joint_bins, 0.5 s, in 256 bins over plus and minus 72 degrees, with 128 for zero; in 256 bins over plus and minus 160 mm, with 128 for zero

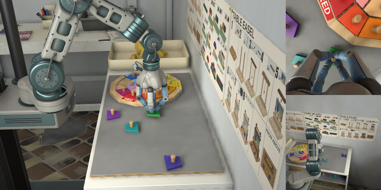R joints 55 -69 19 114 0 47 21, 500 -51 41, 0 0 -100, 99 -13 0, 7, tips 0 -12 157, 13 0 157, 0 15 158, -14 0 157. Torso joints 523. Base. Camera 490 -1137 655, -2 89 -46, 100 1 -3

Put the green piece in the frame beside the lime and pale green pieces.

119 127 119 121 127 143 125 0 128 128 128 128 128 128 128 128 128 128 128 128 128 128 128 128
